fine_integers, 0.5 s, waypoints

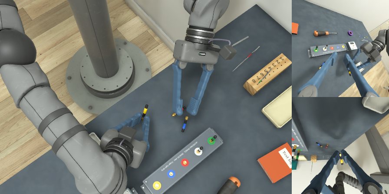R 601 -73 94, -45 58 -68, -79 -62 -1, 5. L 647 26 172, 61 -51 -61, -32 -86 40, 24. Camera 801 -167 821, -33 18 -93, 48 88 0
60115,-7294,9354,-23304,11251,10209,548,64687,2587,17225,24287,-2034,9914,2445

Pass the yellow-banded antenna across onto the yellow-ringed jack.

62183,-8289,11075,-16069,14969,9803,607,58857,-3492,17450,24282,-2047,9872,2445
